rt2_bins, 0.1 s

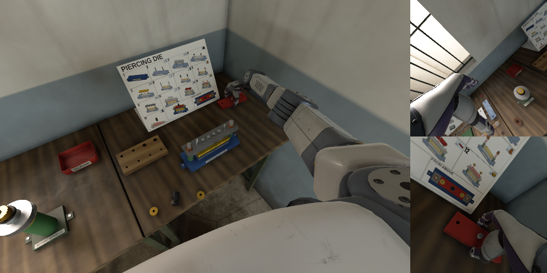R 724 -457 866, 0 0 -100, 100 9 0, 46, tips 15 18 124, 24 78 125, 6 78 125, -10 40 61, -21 40 56. L 358 514 1380, 0 0 -100, -100 0 0, 96, tips 15 12 123, 21 -106 124, 4 -106 125, -13 -107 122, -28 -104 102. Base. Head -24 53. Camera 118 -30 1514, 55 -24 -80, -41 -91 0

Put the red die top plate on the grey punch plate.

0 128 128 139 128 128 128 173 128 128 128 128 128 128 128 128 128 128 128 127 128 128 127 128 128 128 128 128 128 0 128 128 128 128 128 128 128 128 128 128 128 128 128 128 128 128 128 128 128 128
